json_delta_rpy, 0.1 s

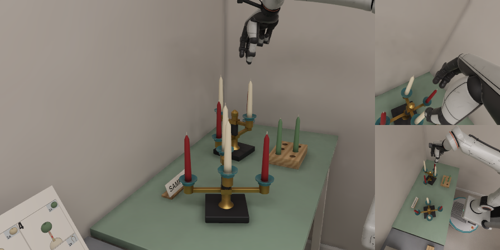R 683 -101 420, 19 3 -98, 59 -81 9, 64, tips 21 24 176, 34 109 178, 9 109 178, -14 57 94, -30 55 84. Base. Camera 112 1088 627, 55 -76 -34, -82 -58 -3

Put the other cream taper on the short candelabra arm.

{}
